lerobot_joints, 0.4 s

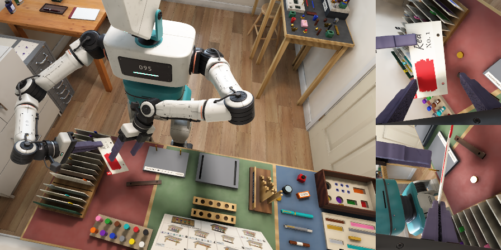R joints 65 44 -60 83 -59 105 0, 392 -158 193, -53 55 -65, 44 -47 -76, 2. L joints 110 23 -111 126 -118 52 -16, 414 -46 194, 41 -42 -81, -60 55 -59, 93. Torso joints 385. Base. Camera 743 226 1032, -53 -4 -85, -16 99 5
{"right_j1.pos": 65.0, "right_j2.pos": 43.8, "right_j3.pos": -59.9, "right_j4.pos": 82.6, "right_j5.pos": -59.0, "right_j6.pos": 104.8, "right_j7.pos": 0.2, "right_grip.pos": 2, "left_j1.pos": 110.4, "left_j2.pos": 22.9, "left_j3.pos": -110.5, "left_j4.pos": 125.8, "left_j5.pos": -117.9, "left_j6.pos": 51.8, "left_j7.pos": -16.4, "left_grip.pos": 73, "t1.pos": 385.3, "forward.pos": 0.0, "left.pos": 0.0, "turn_left.pos": 0.0}

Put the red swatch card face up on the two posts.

{"right_j1.pos": 66.4, "right_j2.pos": 38.8, "right_j3.pos": -60.3, "right_j4.pos": 76.8, "right_j5.pos": -60.2, "right_j6.pos": 104.0, "right_j7.pos": -0.2, "right_grip.pos": 0, "left_j1.pos": 108.3, "left_j2.pos": 21.7, "left_j3.pos": -110.7, "left_j4.pos": 123.3, "left_j5.pos": -122.9, "left_j6.pos": 48.7, "left_j7.pos": -18.8, "left_grip.pos": 73, "t1.pos": 385.4, "forward.pos": 0.0, "left.pos": 0.0, "turn_left.pos": 0.0}
